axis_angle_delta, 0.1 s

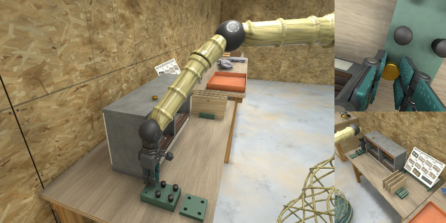R 868 86 59, 4 -3 -100, 21 98 -2, 22. Base. Camera 700 654 632, 15 -90 -42, -99 -16 -1

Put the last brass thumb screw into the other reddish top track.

position: 0.0 0.0 0.6; gripper: 0.0
